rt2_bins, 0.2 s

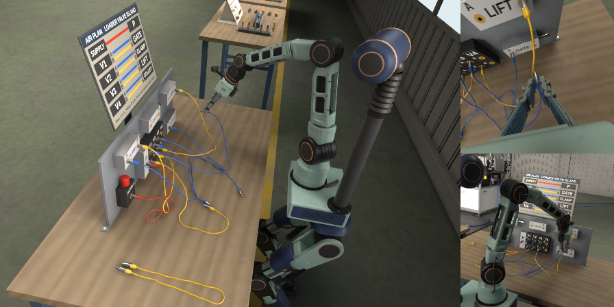R 505 -224 178, 49 -5 -87, -7 -100 1, 12. Base. Camera 274 1144 955, 6 -81 -59, -98 -15 11

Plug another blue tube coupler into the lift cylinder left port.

0 132 145 169 129 129 133 255 128 128 128
